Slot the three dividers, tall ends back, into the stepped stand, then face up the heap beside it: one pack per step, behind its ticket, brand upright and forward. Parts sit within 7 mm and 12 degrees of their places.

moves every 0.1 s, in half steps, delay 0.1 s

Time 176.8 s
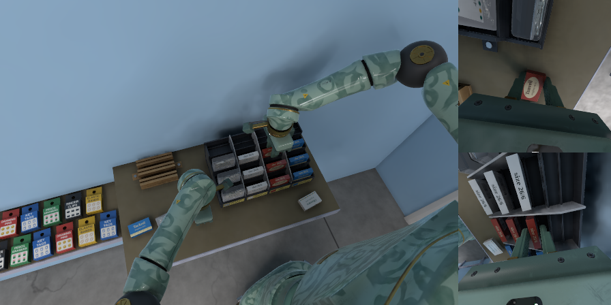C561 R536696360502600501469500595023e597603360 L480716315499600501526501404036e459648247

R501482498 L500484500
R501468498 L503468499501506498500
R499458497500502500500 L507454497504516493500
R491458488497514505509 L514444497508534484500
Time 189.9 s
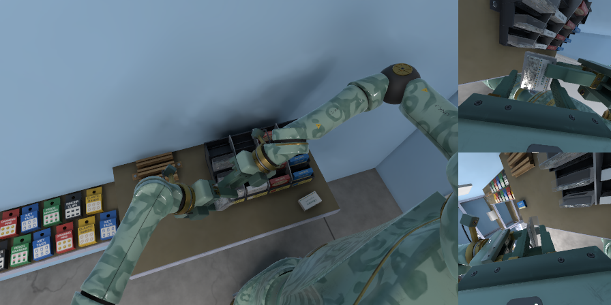C561 R498675320434572477570569518021e598623365 L497677312567571522568430521068e442634230

R500500504504496500500 L473472490
R499498509511490497500 L460472489501500503500
R496498526527474491500 L442494487494498513500
R492498542542456486500e459418494 L424522486490496524510
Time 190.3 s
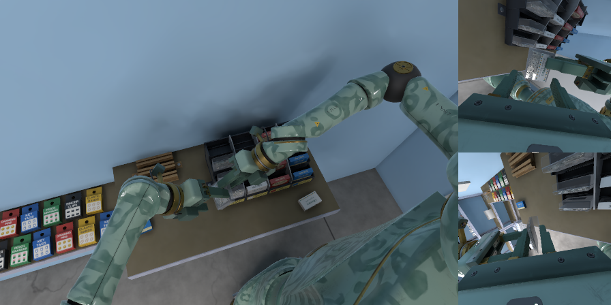C561 R498675322438576478569565531021e595618365 L489673310564574521570432522068e441630227

R490496557550440480500e448406484 L398552486484494537500
R489494566555428475500 L380570484480492544500
R489492571555420473500 L371578484478492550500
R491492572548416471500 L369580484479492553500
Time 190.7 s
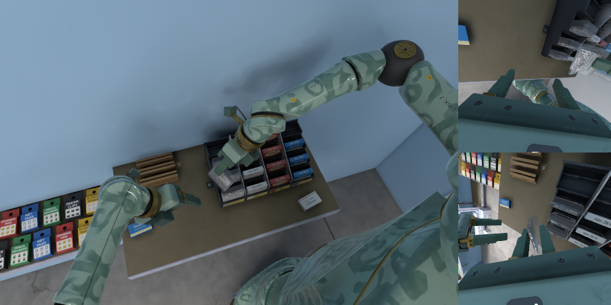C561 R495674337461591485548533581021e584602360 L465686306538592513585460534078e441628228

R491496572542412470500 L370574485482490552500
R491500575534408467500 L376570484483490551500
R492506566527416467500 L401556485486492541500
R494514555520430472500 L435536490493496526500
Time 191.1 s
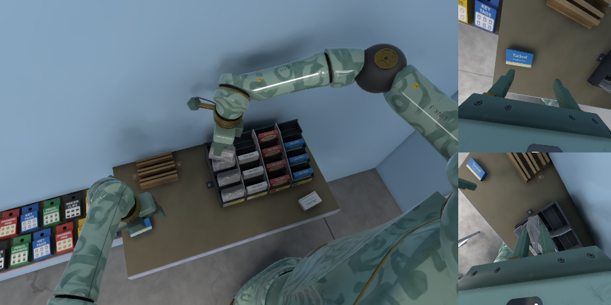C561 R493674352490599494493506600021e568600349 L440701303506600502590494542078e441630232

R496518540513450480500 L469516497496498514500
R499512521506472490500
R502508508503488495500
R502504504503496499500
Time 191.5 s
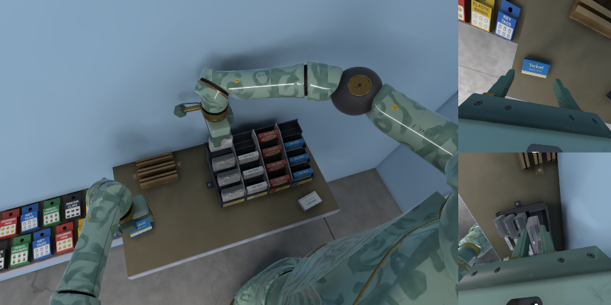C561 R492676358501600498469502595021e560605342 L435703302500600500590500543078e442631233

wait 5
L501500498
hold
hold
L503498499
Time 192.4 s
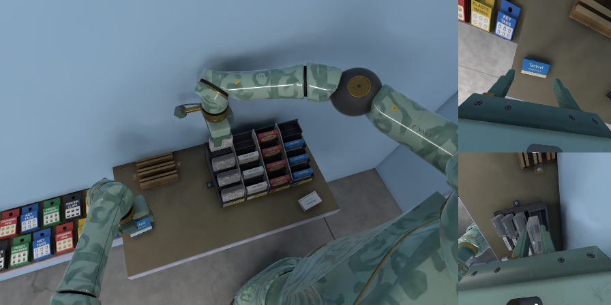C561 R492677358501600499468501595021e561605342 L436703302500600500590501543078e442631233

hold
R500502500 L500504500502500501500
R500512500501502498500 L499512502502502501500
R500524500 L500524504502502501500
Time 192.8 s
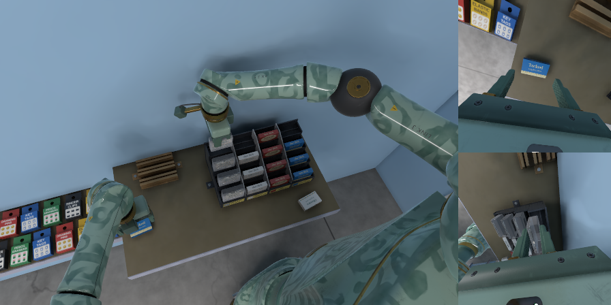C561 R492678358501600499469501595021e560606342 L436704302499600500590501543078e442631233

R502536501 L500538504502502501500
R502536501501500498500 L500546504
R502528501 L501546503
R501518498 L502534501
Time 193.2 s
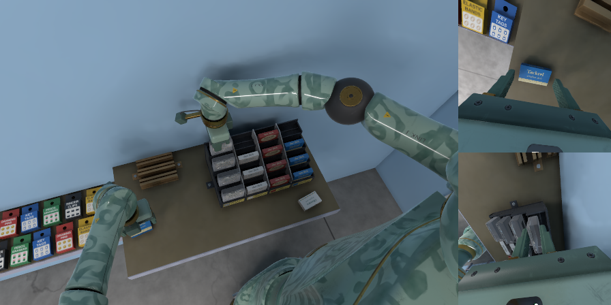C561 R492684358502600500469501595021e559610340 L435713303499600501591501542078e443636235

R501518498 L500520500
hold
hold
hold
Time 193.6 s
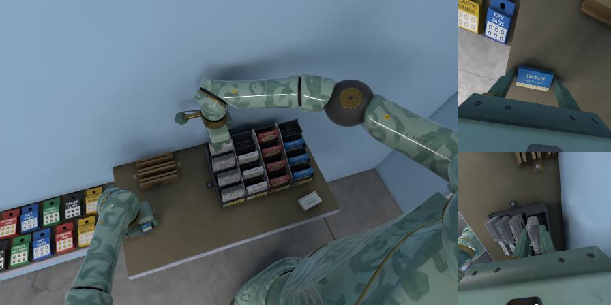C561 R492684358502600500469501595021e559610340 L435715303499600501591501542078e444637235

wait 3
L497500501
hold
L499500502
hold
L499500502
R501512498
R501504498
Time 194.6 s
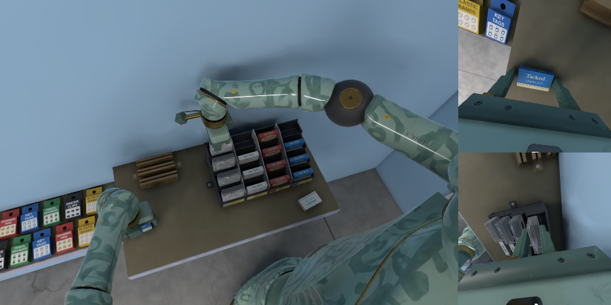C561 R492684358502600500469501595021e559610340 L435715303499600501591501542078e444637235

R502498497
R500496496
hold
R502502497
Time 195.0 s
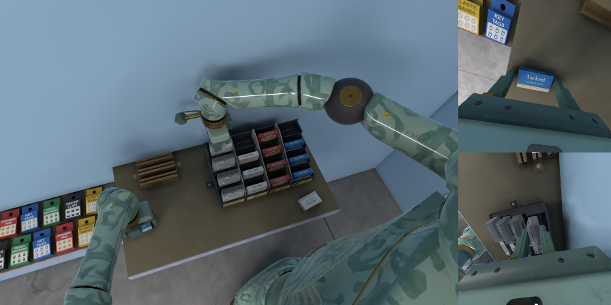C561 R492683358502600500469501595021e559609340 L435715303499600501591501542078e444637235

R503512499
R503516499
R503520499
hold
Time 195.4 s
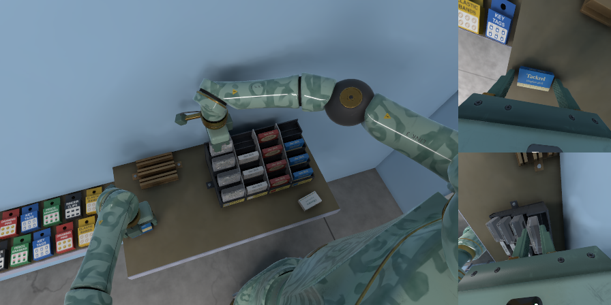C561 R492684357502600500469501595021e559610340 L435715303499600501591501542078e444637235

R502520501
hold
hold
R503510499
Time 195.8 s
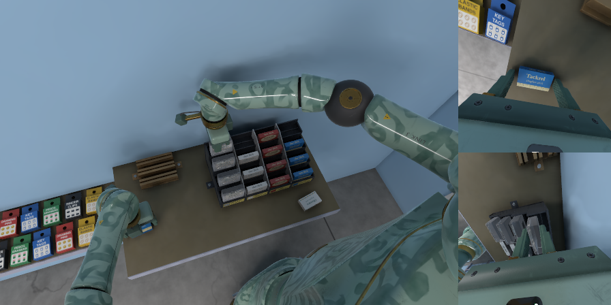C561 R492684358502600500469501595021e559610340 L435715303499600501591501542078e444637235

R503500499
R502496501
R503494502
R504500500
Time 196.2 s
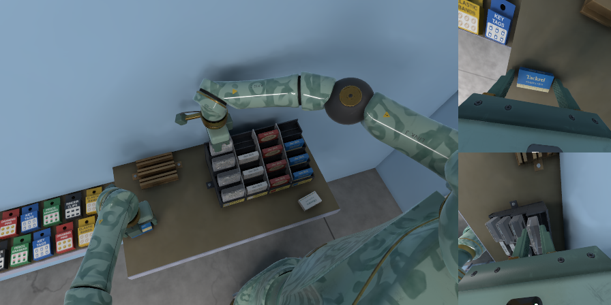C561 R492684358502600500469501595021e559609341 L435715303499600501591501542078e444637235

R503508499
R502516501
R502520501
R502522501
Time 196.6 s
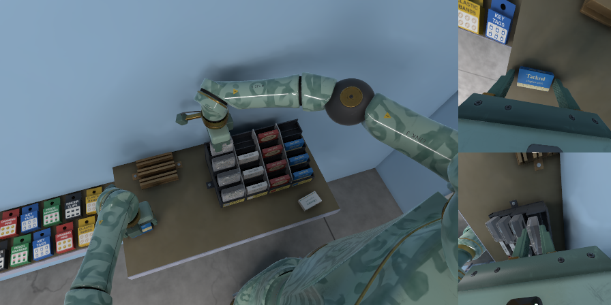C561 R493684358502600500469501595021e559610341 L435715303499600501591501542078e444637235

hold
hold
hold
hold
R502508501
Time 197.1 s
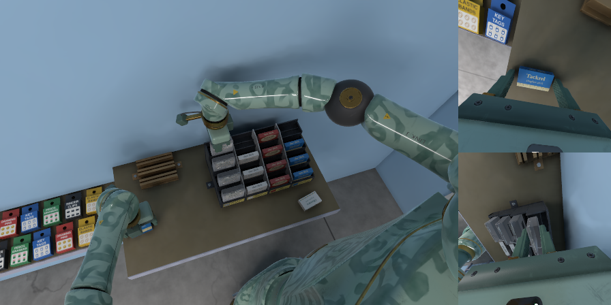C561 R493685358502600499469501595021e559610340 L435715303499600501591501542078e444637235

R502500501
R501496503
hold
R501500498
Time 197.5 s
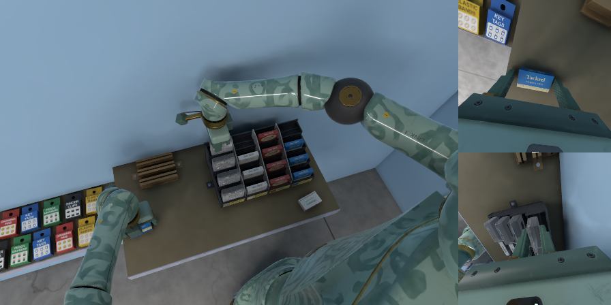C561 R493685358502600500469501595021e559610341 L435715303499600501591501542078e444637235

R501508498
R500516500
R500520500
R500522500
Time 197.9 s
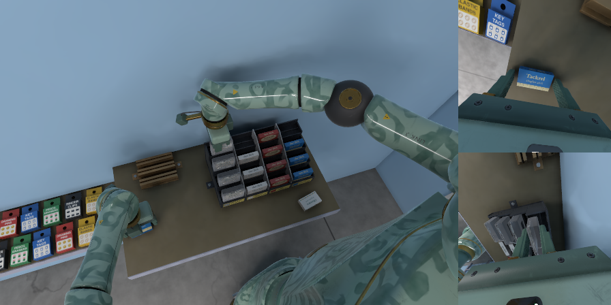C561 R493685358502600500469501595021e559611340 L435715303499600501591501542078e444637235

hold
R502520501
hold
hold
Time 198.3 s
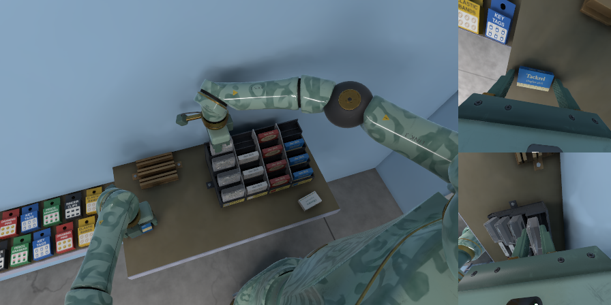C561 R493685358502600500469501595021e559611340 L435715303499600501591501542078e444637235

R500510500
R500504500
R500498500501500498500
R499494502502500497500
R497494501503500495500
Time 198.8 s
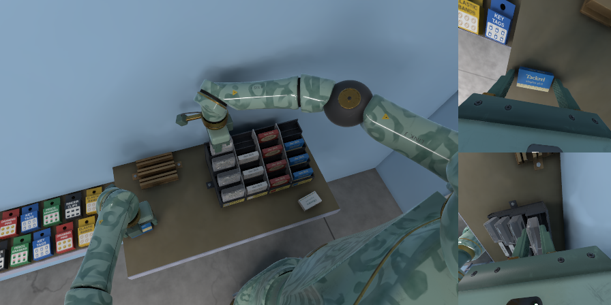C561 R492685358503600500469501595021e558611339 L435715303499600501591501542078e444637235

R497498501503500495500
R498506499
R500514500
R502514501
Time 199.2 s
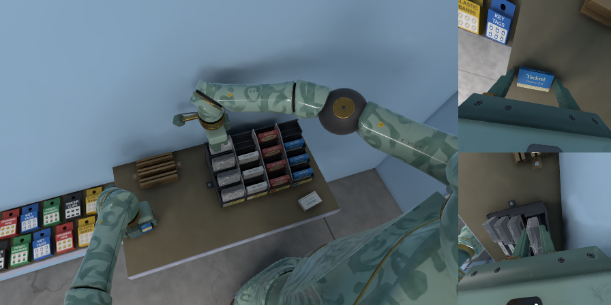C561 R492686358506600501469500595021e556614336 L435715303499600501591501542078e444637235

R502510501
R501506498
hold
hold
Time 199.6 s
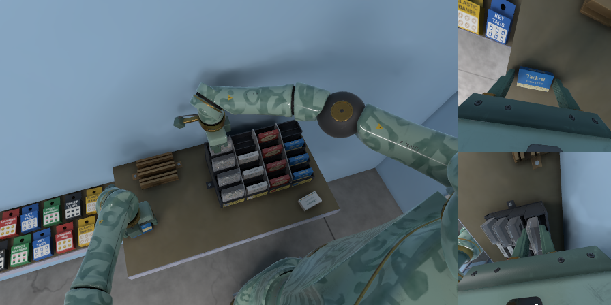C561 R492687358505600502469500595021e556614336 L435715303499600501591501542078e444637235

R501506498499500497510 L500500500501500498483
hold
hold
L500500500499500502497
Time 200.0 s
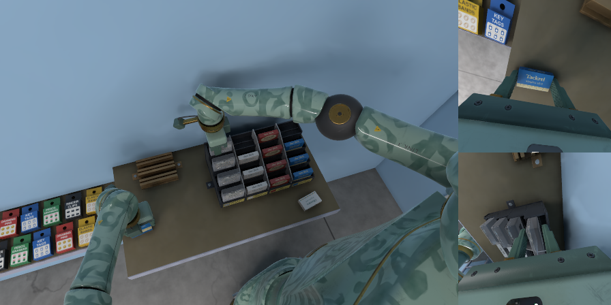C561 R492688358507600502469500595031e555615335 L435715303500600502591500542063e444637235

hold
R500498500
L501498498
R500488500 L501490498
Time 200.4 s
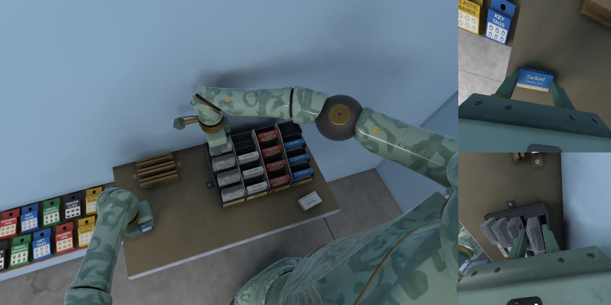C561 R492688358507600502469500595031e555615334 L435715303499600501591501542063e444637235

R501476498 L503478499501502498500
R502462497501502503500 L512462503502510497500
R503456495500508504500e520468532 L527448505505522492500
R506466483497522512500e541464551 L556446511511544483500
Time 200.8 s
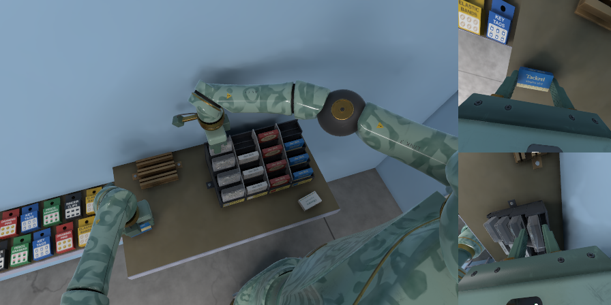C561 R492682358506600502470500596031e557610338 L437710304501600502593498537063e443634233

R510480464492540521500 L585446515516566475500
R517484442485562531500 L608444520523582470500
R520484426477580537500 L618440522532590468500
R522482415466588540500 L625438523542594470500
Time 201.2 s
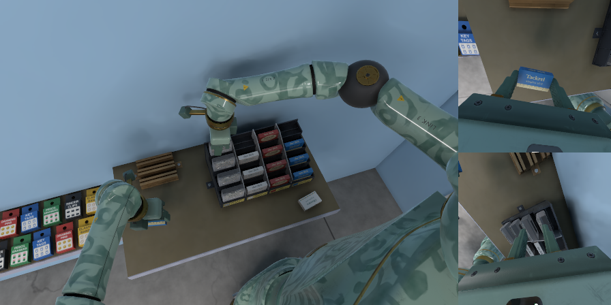C561 R494678349488599496505505600031e573603354 L455698308523597510597479487063e442633231

R524484412457588539500e599532561 L625438523548592471500
R524484412449588537500e596560550 L623436522555588473500
R523482413441586534500e584576536 L620436523561582474500
R522482419439576530500 L603444519559568478500
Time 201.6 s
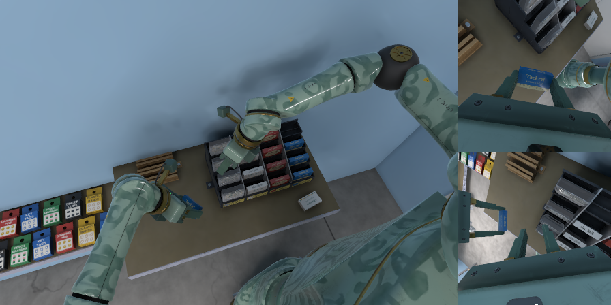C561 R499675331455588484557542571031e593613364 L481685313551584519561480424063e444637231

R520486430442562525500 L581454513548550483500
R513490452456542518500 L550470507531530488500
R507496474475524510500 L524486503515514495500
R503500488489510503500 L508496503
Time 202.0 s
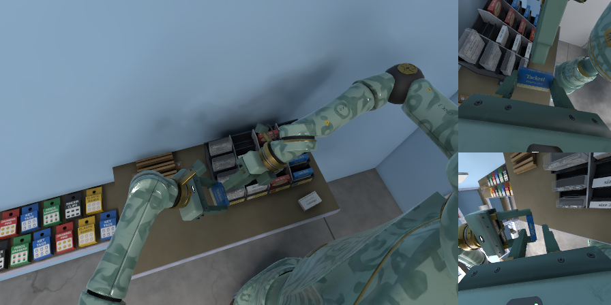C561 R503671318434572478567569525031e602627365 L495677315566572523532501405063e445641232

L502500501501502498500
L500500500
R500500500500500500500
hold
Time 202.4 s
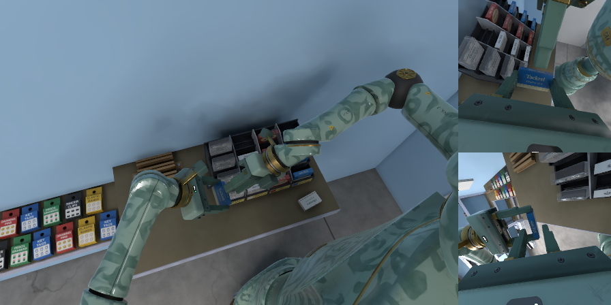C561 R503671317433571477568570522031e602628365 L496677316567571522530502405063e445641233

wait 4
L502500497
hold
hold
hold
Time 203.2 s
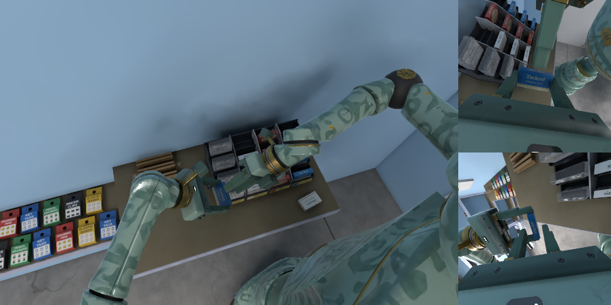C561 R503672317434571477568570522031e602628365 L496677315567571523530502405063e445641232

R493512500502502501500
R483522501503502502500
R476526497 L500498500
R477522495502500501500
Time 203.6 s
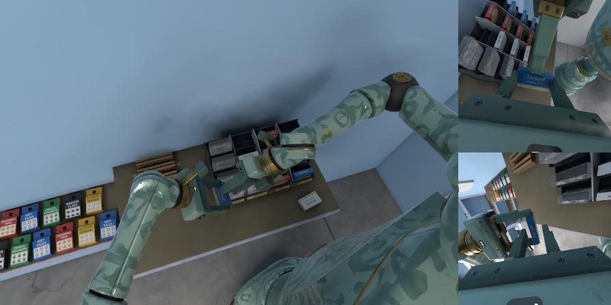C561 R500675317433571479567570522031e600631364 L496677315567571523530502405063e445641232

R487514494
R497504498501500503480
hold
hold
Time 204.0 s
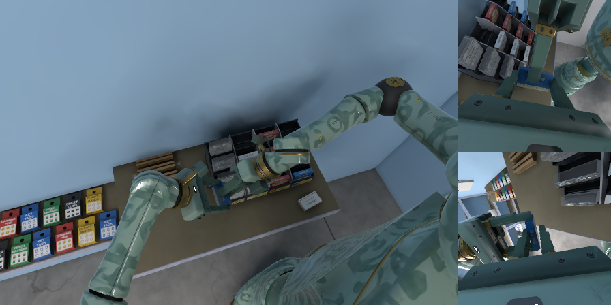C561 R498677316432570479566571523013e598632363 L496677315567571522530502405063e445642233

R503502502499502497497
L498498499500498500517
R503502502501500498497
R503500499500500500500
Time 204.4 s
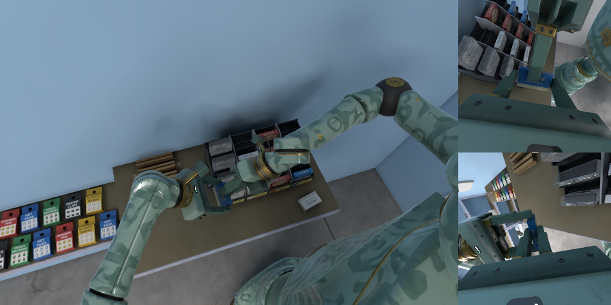C561 R498677316432571479567571523013e598632363 L496677315567571523531501405080e445641232

R501498498
L500498500
L495492497
R502498501 L482484491500500504500
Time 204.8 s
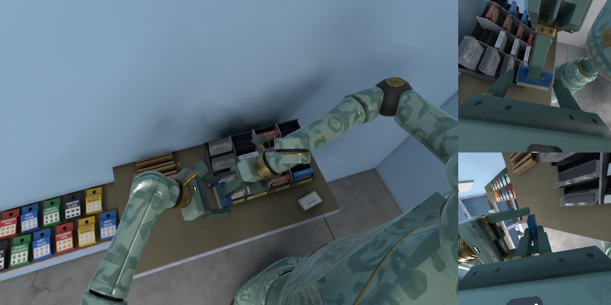C561 R498677316432570479567571522013e598632363 L496677315567571523531501405080e445641232

R506498506504496498500 L458480474493500522500
R516498517512490496500 L434478454485500543500
R539500543527474491500e521438520 L421482442478500562500
R567500570543456484500 L420488436476500570500
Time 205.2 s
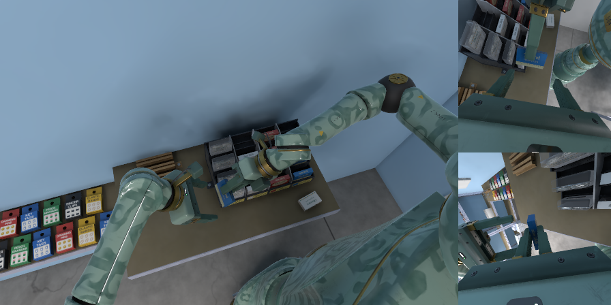C561 R502677321437575480566566535013e600626365 L483672307545588516531501405080e442631229

R591500599555438475500 L436492448479500560500
R607500616559424469500 L457496466486500541500
R611498625556414467500e543396506 L477498484491500522500
R610496622548412464500e536412499 L493500493
